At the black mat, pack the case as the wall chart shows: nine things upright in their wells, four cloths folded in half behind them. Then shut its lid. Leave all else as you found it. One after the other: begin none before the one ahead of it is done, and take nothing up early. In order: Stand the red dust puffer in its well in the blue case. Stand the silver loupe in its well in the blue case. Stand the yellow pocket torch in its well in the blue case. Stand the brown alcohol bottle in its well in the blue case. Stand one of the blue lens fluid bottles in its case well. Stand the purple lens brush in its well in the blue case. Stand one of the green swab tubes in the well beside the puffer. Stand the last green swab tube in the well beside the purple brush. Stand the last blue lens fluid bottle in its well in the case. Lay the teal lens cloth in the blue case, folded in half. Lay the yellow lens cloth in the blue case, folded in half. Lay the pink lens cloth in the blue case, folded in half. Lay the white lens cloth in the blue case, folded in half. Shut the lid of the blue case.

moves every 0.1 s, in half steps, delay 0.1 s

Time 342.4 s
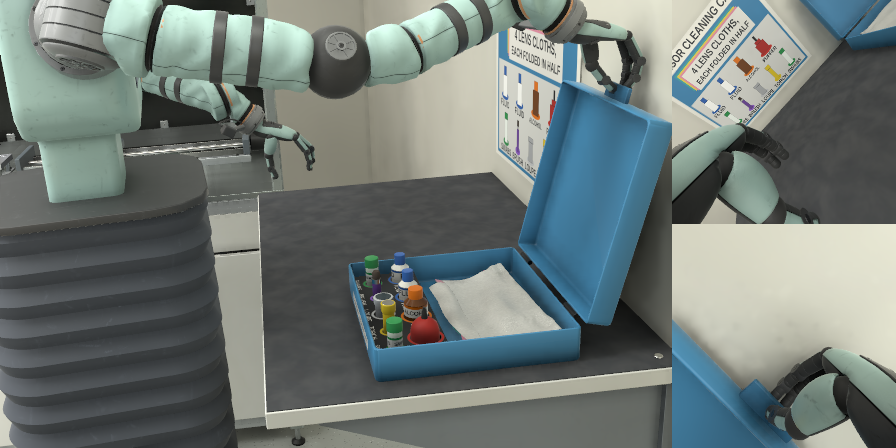C520 R597558538528596503595472510006t513532603i518550605m503551605e497538504 L470613646518598502402518490059t512496604i518425605m503425605e377555680

R462492494t500500501i500497499
R458490492500500504500t500501500i500498500m499500500
R456490491499500505500m500499500
R454490492499500505500e491526480
R449492492t500499500e487532478
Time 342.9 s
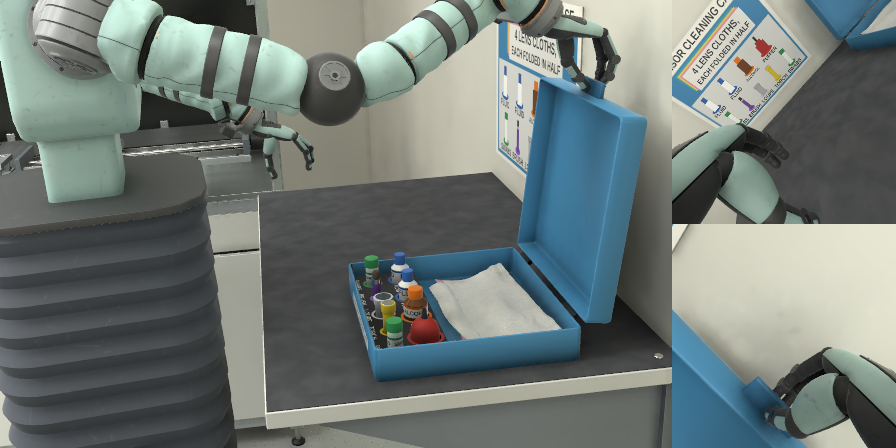C520 R587556537524597502597476510007t513531604i518550605m503551605e495546499 L470613646518598502402518490059t512496604i518425605m503425605e377555680

R445494493500500500500e482538478
R442496492501500497500
R444498491501500497500
R444500491t500497501i500502500m500501500
R444502491502500499500i500503500
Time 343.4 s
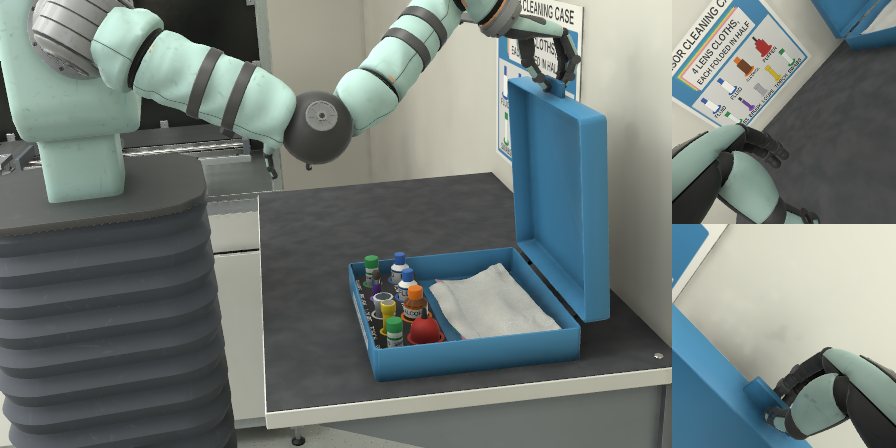C520 R573555536525597502596475510007t513530604i518549605m504550605e490557493 L470613646518598502402518490059t512496604i518425605m503425605e377555680

R448504493501500497500
R450504494501500497500i500501500m500501500
R452506493500500496500
R455508494500500493500
R460508495500500493500
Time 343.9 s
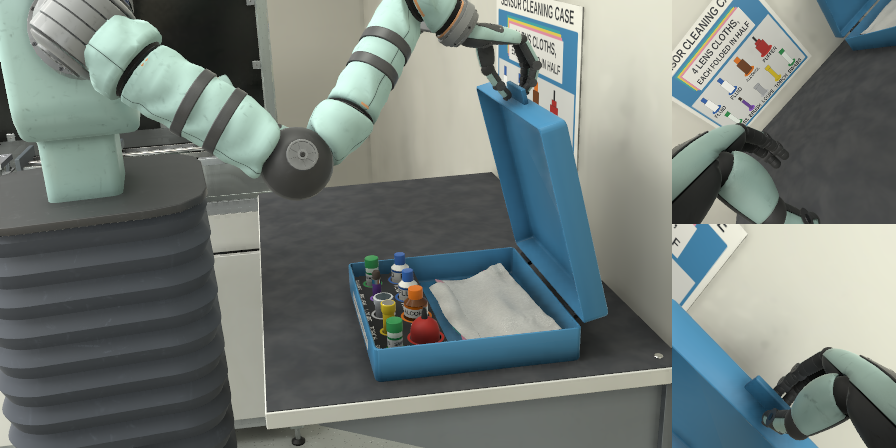C520 R559557534529596503595471510012t513528605i518552605m504552605e483567489 L470613646518598502402518490059t512496604i518425605m503425605e377555680

R467506496500500493500
R477504497501500495500
R485502497
R492500498
hold
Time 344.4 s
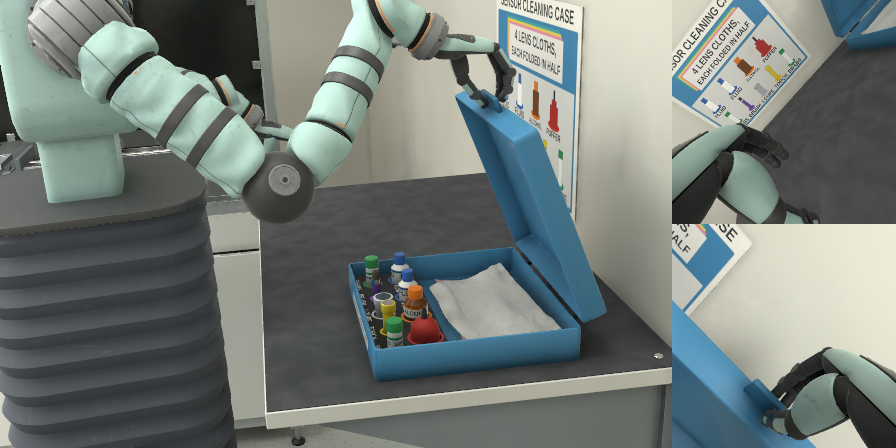C520 R551558533534594503593466510012t513527605i518552605m504552605e477573487 L470613646518598502402518490059t512496604i518425605m503425605e377555680

hold
hold
R488498495500500496500
R478502494500498493500
R469506495502498492500
R464510493502500492500e474520478
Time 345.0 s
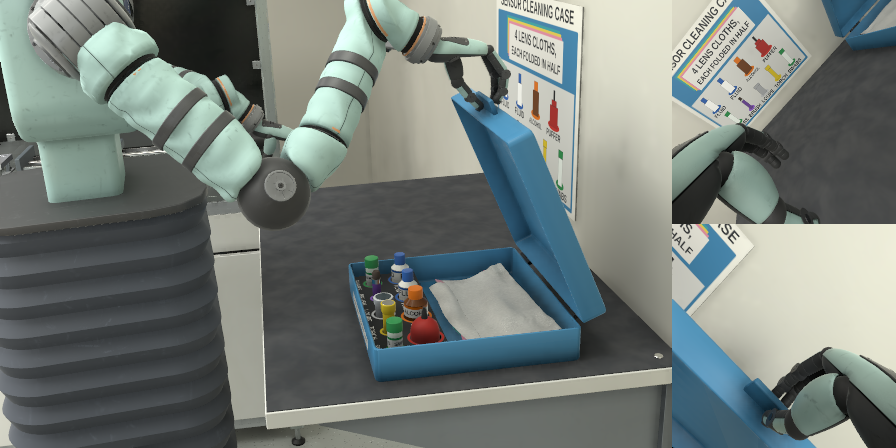C520 R549559533537593504592463510012t513527605i518552605m504552605e475575485 L470613646518598502402518490059t512496604i518425605m503425605e377555680

R458514492501500490500
R457518493501500490500
R454522492500500488500
R451524491502500487500
R448526493503500489500
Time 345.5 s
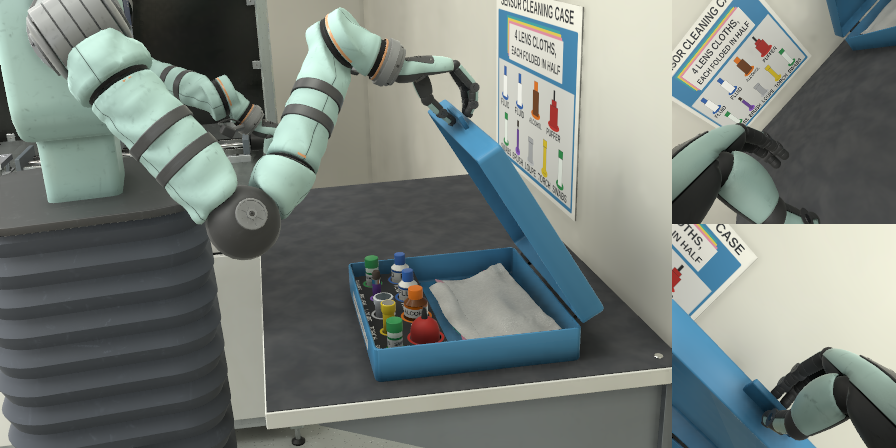C520 R538564532546589505588454510012t513527605i518552605m504552605e465581479 L470613646518598502402518490059t512496604i518425605m503425605e377555680

R448530493503500489500
R449534492500500488500e446518462
R451536491500500488500e446512459
R452538493501500490500t500501499e442510464
R455538494503500489500e441508467
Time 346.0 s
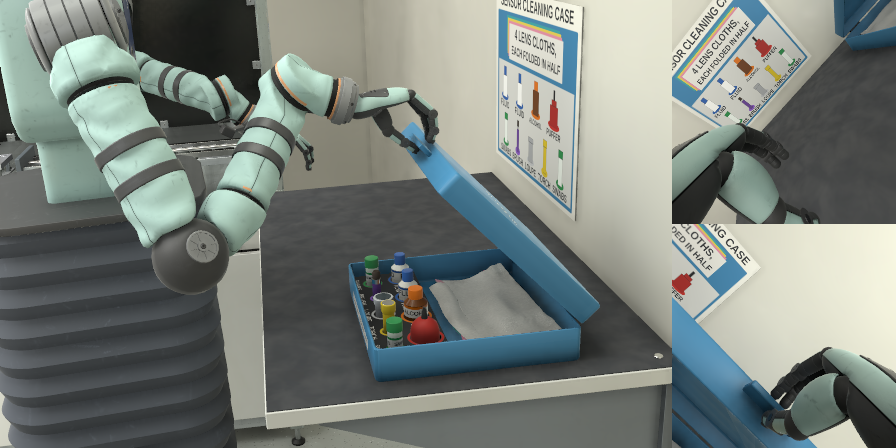C520 R525573530556583506582444509013t513527605i518552605m504552605e450587469 L470613646518598502402518490059t512496604i518425605m503425605e377555680

R457540493502500487500
R459544494500500488500
R460546495501500490500
R462546494501500490500t499499500i500502500m500502500
R466548494501500490500e455494478
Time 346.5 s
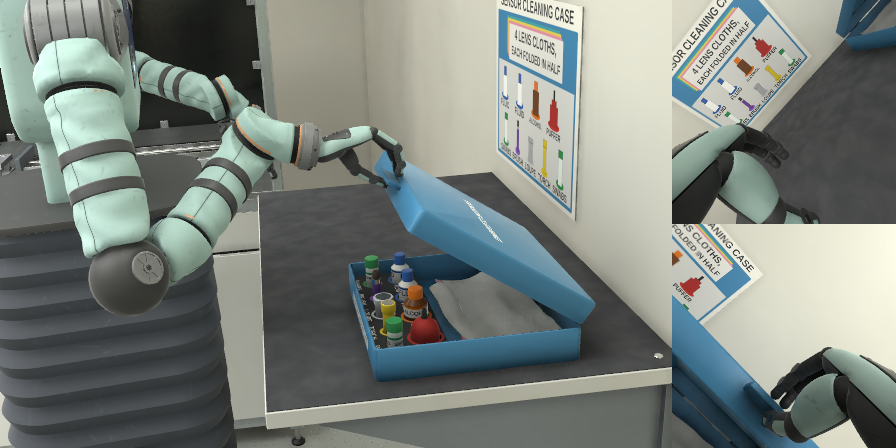C520 R513585529565576507576435508013t513526604i518552605m504552605e433589461 L469613646518598502402518490059t512496604i518425605m503425605e377555680

R469550495501500490500e461494481
R472550495501500490500
R475550496502500492500
R479550496502500492500
R482548497500500493500t500499499i500502500m500502500
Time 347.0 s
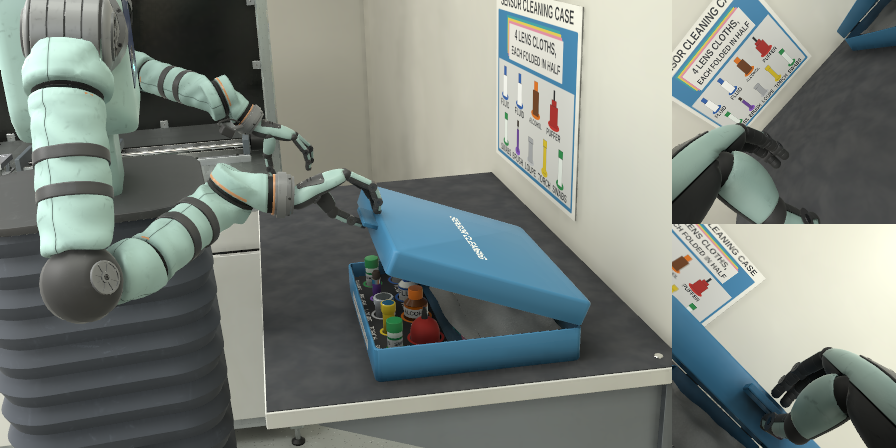C520 R505599528572570508569428507017t512524605i518554605m504554605e421588458 L469613646518598502402518490059t512496604i518425605m503425605e377555680

R484546496500500493500m500503500e486500499
R486544496i500502500
R491538496501500497500t501501500m500501500
R492534498501500497500
R493530500501500497500
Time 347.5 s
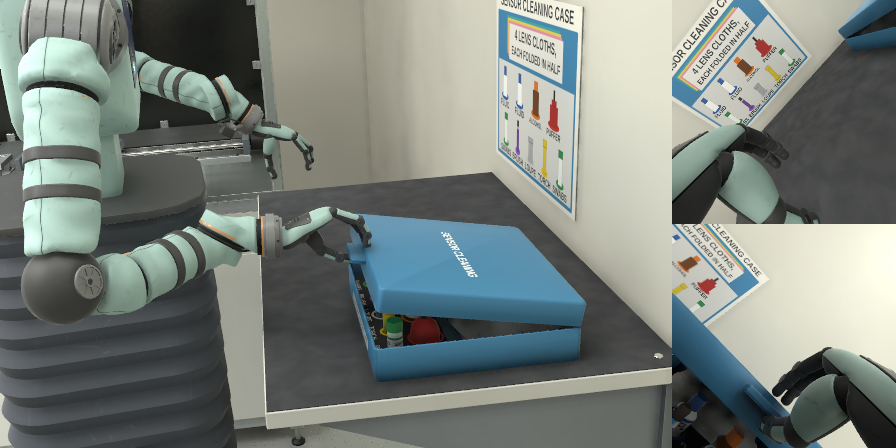C520 R501612528576565508565424507022t512521604i518556605m504556605e417589458 L470613646518598502402518490059t512496604i518425605m503425605e377555680

R495526499501500497500
R496522498t500503500
R499516498499500498500
R499510498
R499506498t500504499
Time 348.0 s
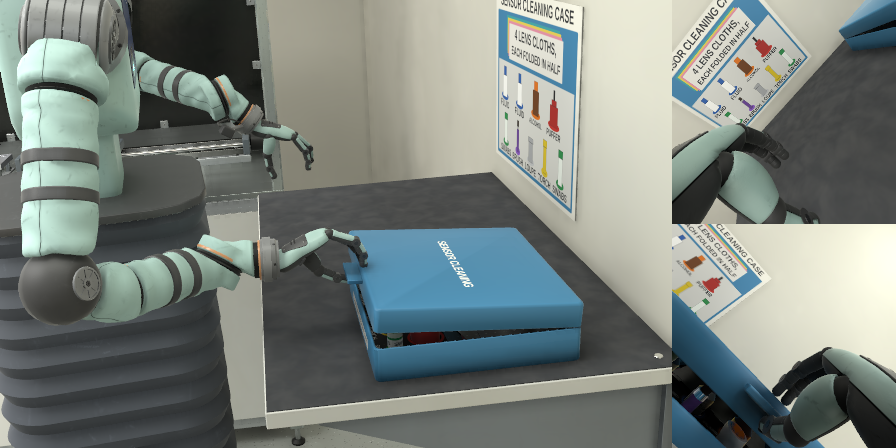C520 R499619528577563508563422507022t513521605i518556605m504556605e415590460 L469613646518598502402518490059t512496604i518425605m503425605e377555680

R502502499
R502500499t500504499
Rt500504499
hold
Rt500505499i500499500
R503502498501500497500
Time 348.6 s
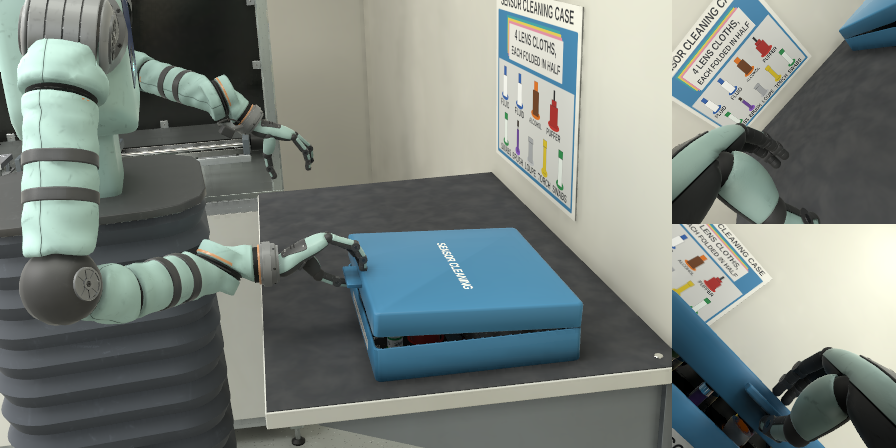C520 R499621528577563508562422507022t513522604i518556605m504556605e415590460 L469613646518598502402518490059t512496604i518425605m503425605e377555680

R504506500
R504508500502500499500t500505500
R507512500m500499501
R509514499
R506512499
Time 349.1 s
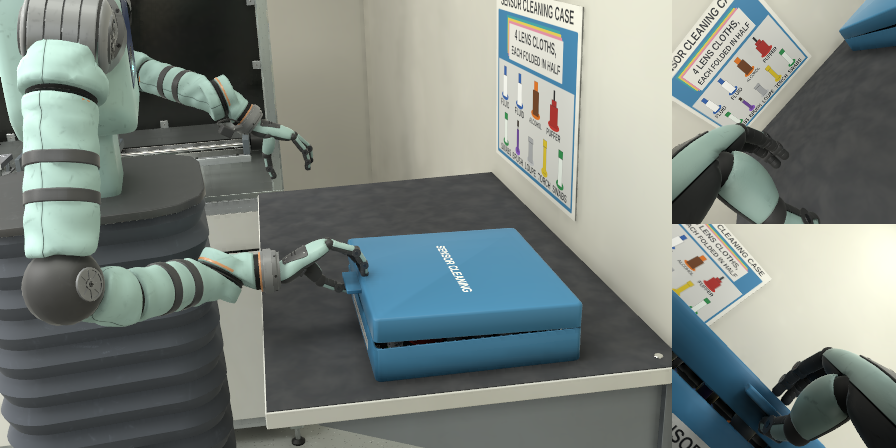C520 R499623528579561509561421506023t512521605i518556605m504557606e416590461 L469613646518598502402518490059t512496604i518425605m503425605e377555680

R506510499t501508499
R506510499t501508498
R506510499t501509498i499500500m500498499
R506508499t501510498
R506508499
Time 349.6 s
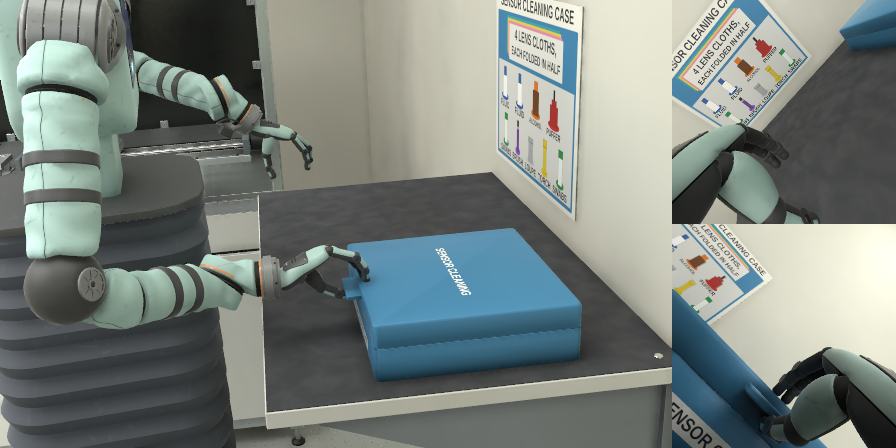C520 R499625528579561508560421506023t513522605i518557605m503558606e416591462 L469612646518598502402518490059t512496604i518425605m503425605e377555680

Ri500498500m500495499
hold
Rm500493498
Rt500504498i500500499m500496498 Lt500503500i500497500m500498500
R506504499t500499499i500504500m500500499 Lt500509500i500492500m500492500
R501502497500500504500t501501499i500501500m500497499 Lt500513499i500490500m500487500
R491500496t501495500i500507500m500503499 Lt500511499i500492500m501488500
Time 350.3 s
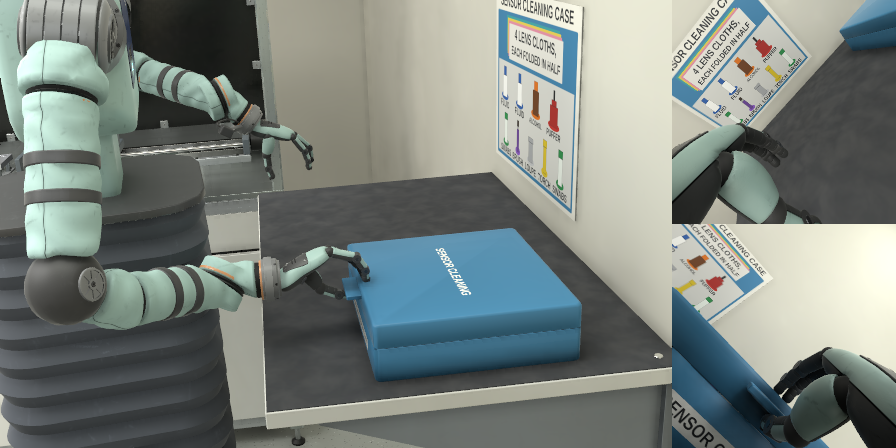C520 R499626528579561508561421506025t513522604i517560605m503560605e416591462 L469613646518598502402518490069t512502605i518420606m503420606e377555680

R480498493500500504500t500497500i500503499m500500499 Li500493499
R467496491500500504500t500490500i500508499m500507499e484490484
R461490488500500504500t500495500i500501500m500503500
R463484484499500505500t500491501i500505501m500508501
R468478481498500508500t500496501i500501501m500503501
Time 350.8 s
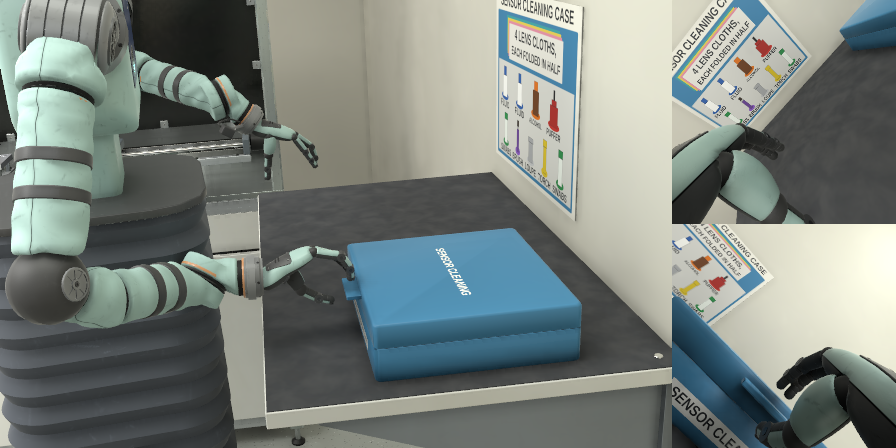C520 R492625525576564508564423507038t513515604i517566605m503565604e412589459 L469613646518598502402518490080t512510603i518411604m504411606e377555680

R475474480499500510500t500492500i500506500m500507500
R478472478499500510500t500498500i500501500m500501500
R477472476499500510500t500494500i500506500m500506500
R478472478499500510500t500498500i500502500m500502500
R478472478499500510500t500493500i500507500m500507500
